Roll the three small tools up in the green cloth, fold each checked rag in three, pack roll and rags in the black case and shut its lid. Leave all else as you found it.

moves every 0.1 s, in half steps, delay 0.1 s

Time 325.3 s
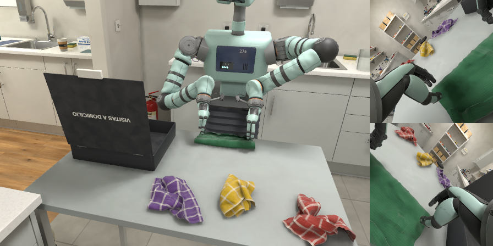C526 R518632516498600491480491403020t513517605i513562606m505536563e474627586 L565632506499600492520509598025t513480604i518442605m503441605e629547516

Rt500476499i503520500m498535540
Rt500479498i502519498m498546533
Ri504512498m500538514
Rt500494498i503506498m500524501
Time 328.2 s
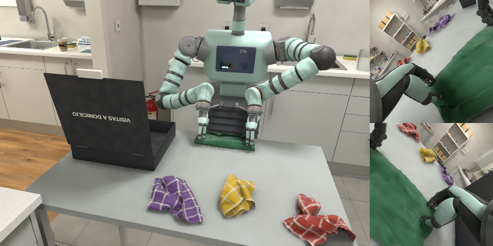C526 R518641516498600491480491403026t513520604i518558606m503559605e471627589 L565641506499600492520509598025t513480604i518442605m503441605e627555515

R502506502 L502506502
R502504502e492498496 L502504502
R500502502 L500502502
R500500500 L500500502
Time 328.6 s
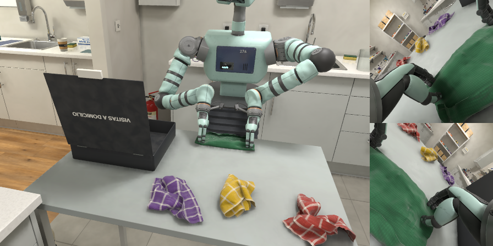C526 R518643516498600491480491403026t513520604i518558606m503559605e470627589 L565643506499600492520509598025t513480604i518442605m503441605e627556515

hold
R502498502
hold
hold
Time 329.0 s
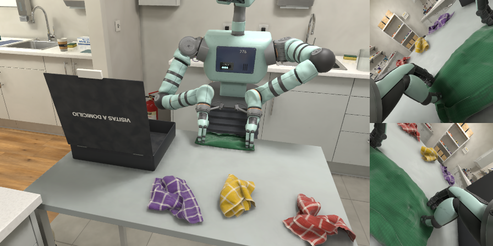C526 R518643516498600491480491403026t513520604i518558606m503559605e470627589 L565643506499600492520509598025t513480604i518442605m503441605e627556515

R500498502i500497500m500499500 L500500502t500499500i500502500m500501500
R500500504t500504501i500493500m500495500 Lt500495500i500506500m500505500
hold
Rt500504500i500493499m500495500 L502498504i500506500m500505500
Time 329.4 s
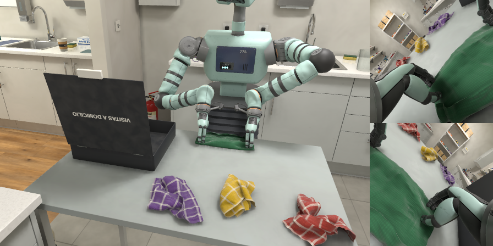C526 R518643516498600491480491403019t513522605i518553606m503555605e470627589 L565643506499600491520509598018t513476604i518446606m503445605e627556515

R502500502t500506500i500493500m500495500 Lt500497500i500506500m500505500
Rt500506500i500494500m500495500 Lt500497500i500506500m500505500
R500498504t500505500i500494500m500495500 L502498504t500497500i500507499m500505500
Rt500506500i500493499m500495500 Lt500496500i500507499m500505500
